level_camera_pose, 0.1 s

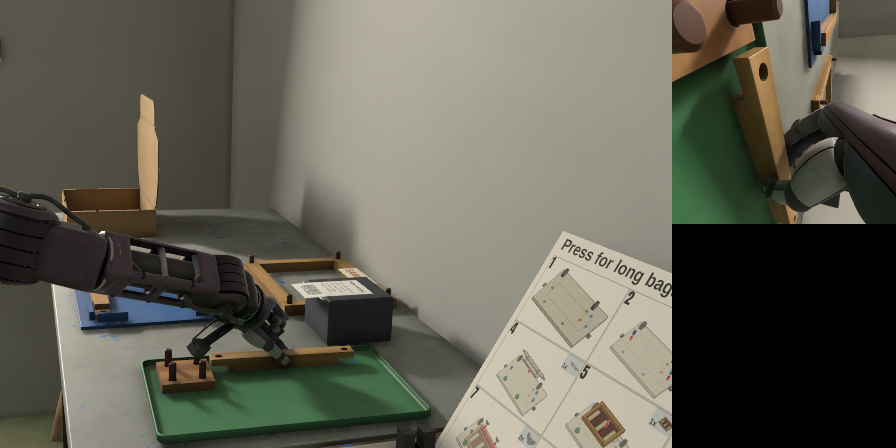R -58 455 1148, 63 75 20, -30 0 95, 18, tips 13 23 104, 19 55 105, 5 54 105, -9 34 54, -18 33 49. Base. Camera 474, 1 22 98, 100 -5 0
R486614537563575520470500595018t500500500i500500500m500500500r500500500l500500500 B500500500

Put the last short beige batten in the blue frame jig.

R486611537563575520470500595003t504535482i498482493m499481491r500500498l501500498
